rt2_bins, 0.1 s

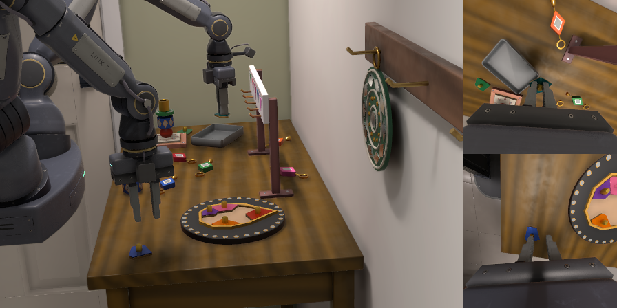R 341 -262 75, 1 1 -100, 97 26 1, 25. L 521 343 111, 0 0 -100, 24 -97 0, 11. Base. Camera 446 -1550 603, 5 95 -31, 100 -6 -5

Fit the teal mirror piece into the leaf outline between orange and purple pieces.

0 125 125 125 126 128 131 196 122 109 128 129 128 123 236 128 128 128
